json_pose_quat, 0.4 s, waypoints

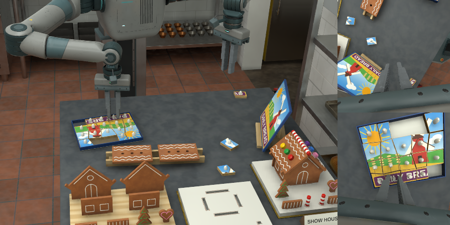R 543 -248 31, 0 0 -100, -39 -92 0, 22. L 701 146 238, 0 0 -100, -94 -34 0, 22. Base. Camera 2128 -719 1048, -78 35 -52, 39 92 3
{"right": {"position": [0.543, -0.248, 0.031], "rotation": [0.000, 0.980, -0.200, 0.001], "gripper": 0.022}, "left": {"position": [0.701, 0.146, 0.238], "rotation": [0.001, 0.818, -0.576, 0.000], "gripper": 0.022}, "base": [0.000, 0.000, 0.000]}

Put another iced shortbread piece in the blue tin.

{"right": {"position": [0.543, -0.248, 0.040], "rotation": [0.000, 0.980, -0.198, 0.000]}}
